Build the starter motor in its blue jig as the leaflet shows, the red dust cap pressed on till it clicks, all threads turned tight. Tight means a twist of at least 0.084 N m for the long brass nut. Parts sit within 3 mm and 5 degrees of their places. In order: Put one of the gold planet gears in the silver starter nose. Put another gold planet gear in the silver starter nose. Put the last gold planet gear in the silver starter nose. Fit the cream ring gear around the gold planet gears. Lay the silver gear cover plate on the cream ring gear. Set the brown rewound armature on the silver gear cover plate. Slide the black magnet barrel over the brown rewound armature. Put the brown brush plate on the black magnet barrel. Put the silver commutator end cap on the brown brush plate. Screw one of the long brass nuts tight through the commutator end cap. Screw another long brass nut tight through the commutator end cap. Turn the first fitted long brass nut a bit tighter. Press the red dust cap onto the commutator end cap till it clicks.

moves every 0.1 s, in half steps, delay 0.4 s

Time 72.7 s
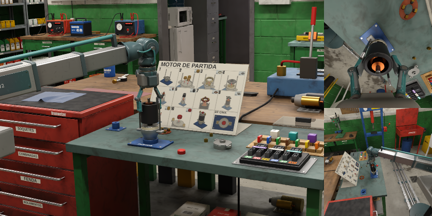C513 R485614750500600500590500544067e464560736

R500502500500500500511
hold
hold
hold
hold
hold
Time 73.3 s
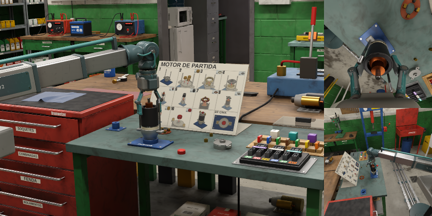C513 R485616750500600500590500544067e464561736

R500488500
R500466500
R500434500
R500402500
R504390512500502500500
R511398536500506500500
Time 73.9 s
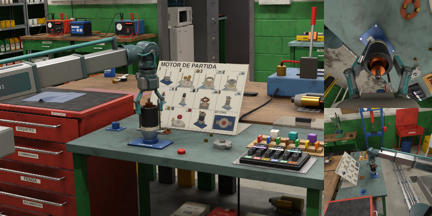C513 R485615750500600500590500544078e464561736

R518438567500512500496
R526498589498516500500
R529548603500518500500
R533576605500520500500
R531586605500520500500
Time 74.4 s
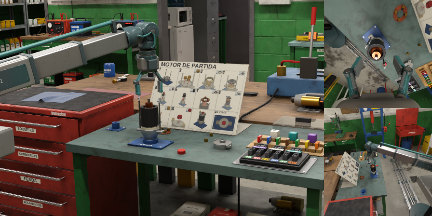C513 R486598751500600501590499543078e465546738

R531590605500520500500
R529594601500518500500
R529600595500518500500
R524608577502514500500
R515616550
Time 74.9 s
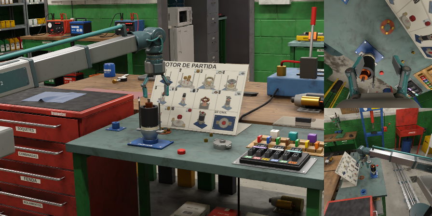C513 R492607773500600500595500530074e472551756

R507610526
R502590510
R500562504
R500534500
R500514500
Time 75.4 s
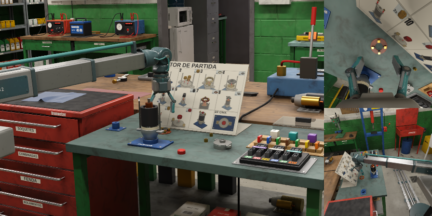C513 R497626789500600500598500520074e478570773

hold
hold
R502512500
R502524500
R502534500
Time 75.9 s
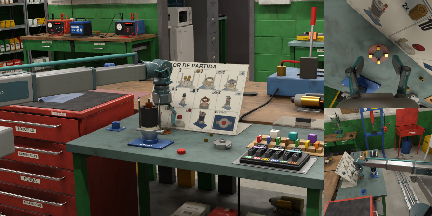C513 R497639790500600500598500520074e478582774

R500534500
hold
R500512500
hold
R500500500500500500460
R500500500500500500460
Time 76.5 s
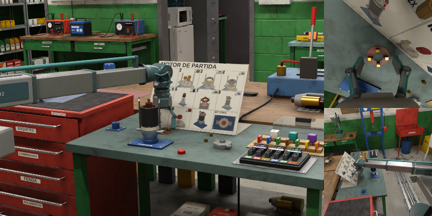C513 R497643791500600500598500520074e478586774

R500500500500500500460
R500500500500500500460
R500500500500500500460
R500500500500500500490
R500496500500500500490
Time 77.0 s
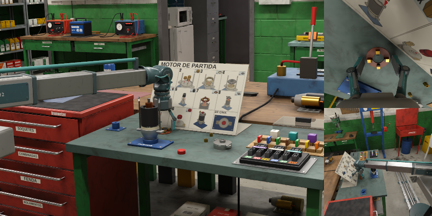C513 R497645791500600500598500520071e478587774

R500476500500500500490
R500450500
R500412500
R500386498
R498366492
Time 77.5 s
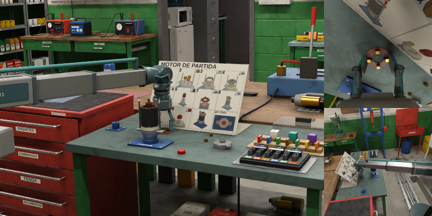C513 R497645791500600500598500520055e478587774

R495362482
R487368458
R480380433498496500500
R471400407498494500500
R465418389500492500500
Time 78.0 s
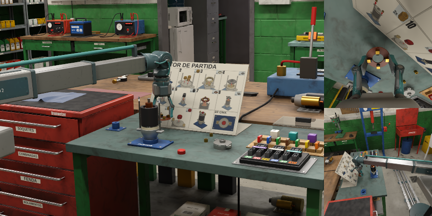C513 R497627790500600500598500520055e478571774

R461432377500492500500
R462440373
R462446375500494502500
R465456383498494502500
R474488417498494500500
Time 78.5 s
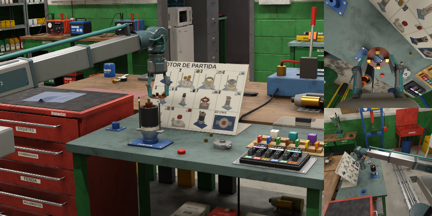C513 R493604776500600500597500523055e473550761

R485518452
R495526482
R498518494
hold
R500502500
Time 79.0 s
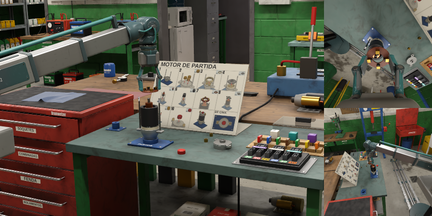C513 R486593752500600500596500527055e465542738

hold
hold
hold
R500508500
R500516502
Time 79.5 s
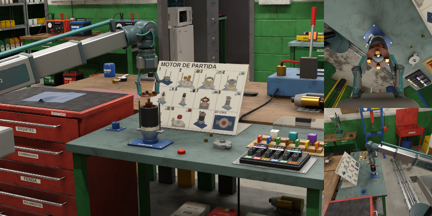C513 R485597749500600500596500528055e464545736

R500526502
R500532502
R500536500
R500536500
R500534500
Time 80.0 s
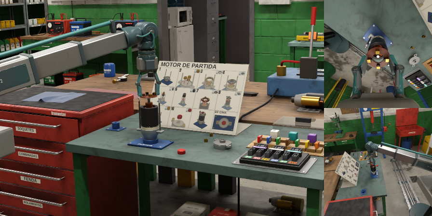C513 R485598750500600500596500528055e464546736

R500532500
R498522500
hold
hold
R500502500
